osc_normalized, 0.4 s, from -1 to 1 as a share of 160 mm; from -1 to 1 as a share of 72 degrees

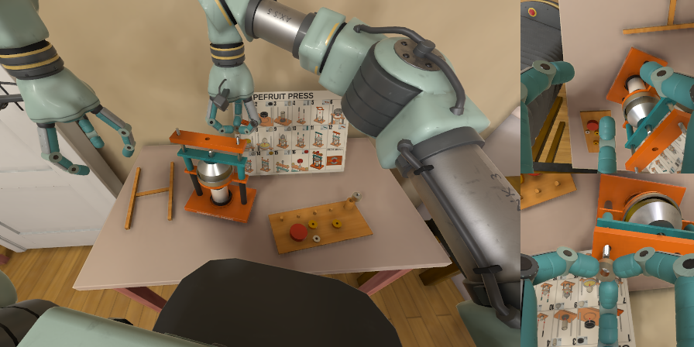R 489 154 312, -1 -2 -100, 40 92 -2, 15, tips 0 -17 132, 13 7 132, -13 9 132. L 333 372 338, 0 0 -100, 64 77 0, 68, tips 0 42 147, 37 -21 147, -37 -21 147. Base. Camera 103 20 600, 67 13 -73, 20 -98 0

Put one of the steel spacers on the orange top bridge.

[-0.001, -0.004, -0.023, 0.000, 0.000, 0.000, 0.99, 0.000, 0.000, 0.000, 0.000, 0.000, 0.000, 0.000, 0.000, 0.000, 0.000, 0.000, 0.000, 0.000, 0.000, 0.000, 0.04, 0.000, 0.000, 0.000, 0.000, 0.000, 0.000, 0.000, 0.000, 0.000, 0.000, 0.000, 0.000]
